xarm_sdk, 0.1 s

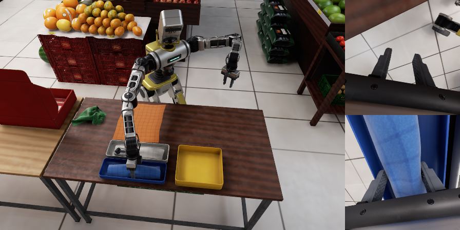R 528 -606 24, 13 -12 -98, -73 66 -17, 62. L 421 222 162, -1 0 -100, -99 -17 1, 40. Base. Camera 1175 -846 1159, -55 43 -72, 61 79 0
right.set_servo_cartesian([528.5, -605.7, 24.2, -169.9, -0.4, -132.0])
right.set_gripper_position(477)
left.set_servo_cartesian([421.3, 221.6, 161.7, 179.7, 0.2, -80.2])
left.set_gripper_position(310)
base.move(0.0, 0.0, 0.0)

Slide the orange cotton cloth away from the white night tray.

right.set_servo_cartesian([527.3, -604.8, 36.7, -169.9, -0.5, -132.0])
